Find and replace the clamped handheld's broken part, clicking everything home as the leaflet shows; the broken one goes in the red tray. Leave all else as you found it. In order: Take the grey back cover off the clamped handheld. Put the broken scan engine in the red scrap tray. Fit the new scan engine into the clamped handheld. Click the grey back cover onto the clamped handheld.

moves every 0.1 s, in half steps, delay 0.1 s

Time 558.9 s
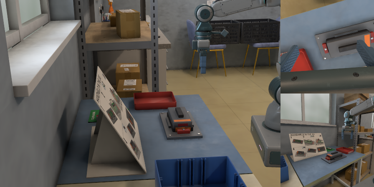C518 R562599631500600500489500401110e650529628

hold
B505500504
B517500514
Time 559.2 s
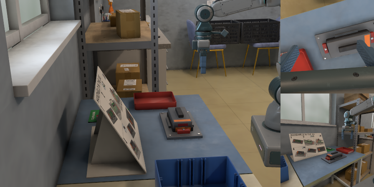C518 R562599631500600500489500401110e649529628

B533501528
B547502539
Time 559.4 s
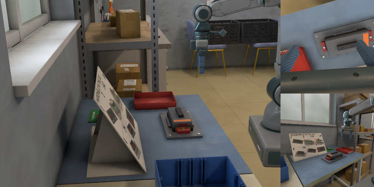C518 R556599628500600500492500400110e644529628

B555502546
R499500499 B557502545
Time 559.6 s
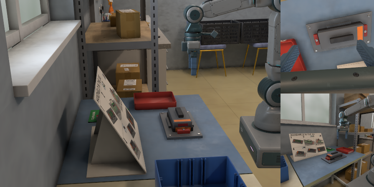C518 R545599622500600500499500400110e632529627

B552502542
B541501534
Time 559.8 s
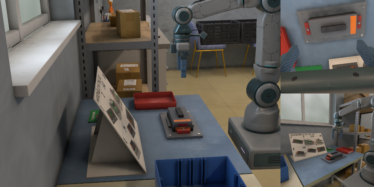C518 R534599615500600500505500400110e621529626

B525501520
hold
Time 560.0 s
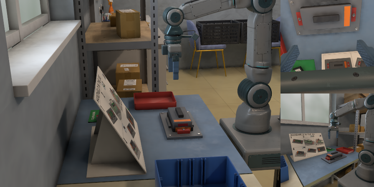C518 R529600611500600500508500400110e617529626

hold
hold
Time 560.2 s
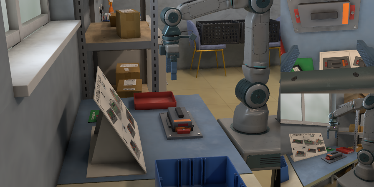C518 R528599610500600500509500400110e614529625

hold
hold
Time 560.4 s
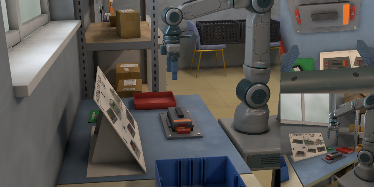C518 R528599611500600500509500400110e615529625

hold
R503506500500476500481
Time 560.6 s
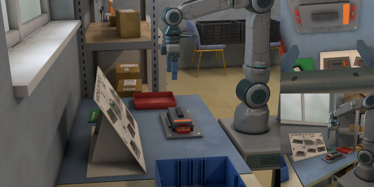C518 R528599611500600500508500400110e615529625

R504512498500450500460
R506516500500430500460
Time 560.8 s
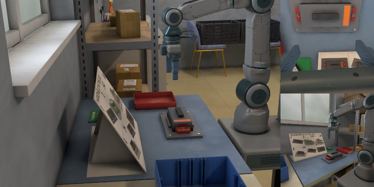C518 R529600611500600500519500402090e615529625

R506518500500422500476
R506516500500432500500
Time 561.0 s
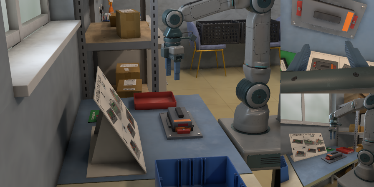C518 R529602611500600500551500414050e615529625

R504510498500450500500
R503506500500474500500
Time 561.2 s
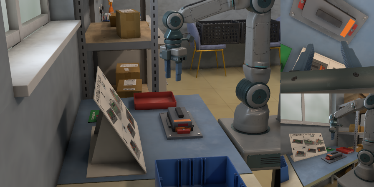C518 R530604611500600500566500425050e615529626

R500502500
hold
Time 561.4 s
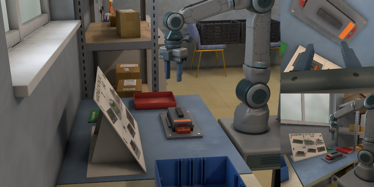C518 R530604611500600500569500428050e616529626

hold
R504520498499476499500
R510544498499452499500
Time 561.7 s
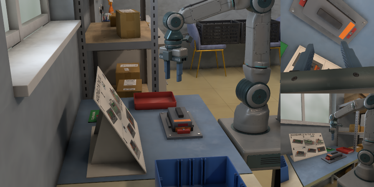C518 R530604611500600500570500428050e615529626

R514564497500432500500
R516574498499420501500
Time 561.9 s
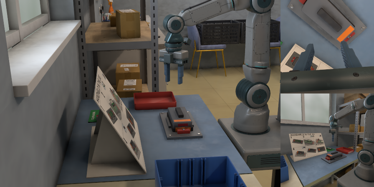C518 R531608610501600500580499440050e615529626

R518584498499416501500
R518586498500422500500
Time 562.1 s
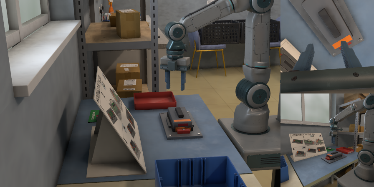C518 R533618610500600499596500472050e614529625

R517576497501444501500
R514558497500468500500
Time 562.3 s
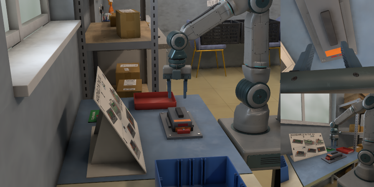C518 R534625610500600500600499492050e613529625

R507532498
hold
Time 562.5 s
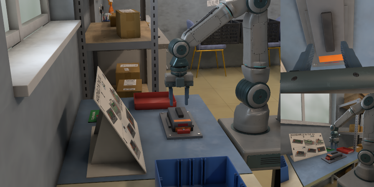C518 R536631609500600500600500506050e611529625

R500500500
hold
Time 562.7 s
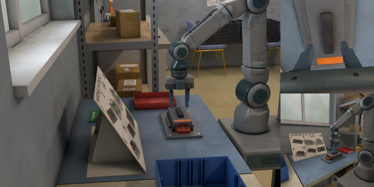C518 R536633609501600500600499507050e610529624

hold
hold
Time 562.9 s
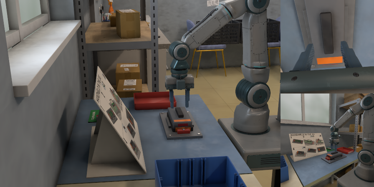C518 R536633609501600500600499507050e610529625

R502518510501500501486
R503536517
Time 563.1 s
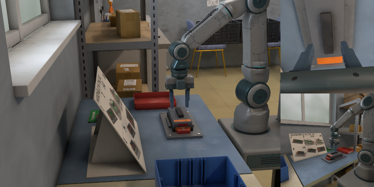C518 R536633609500600500600500507050e610529625

R502542513
R502534504
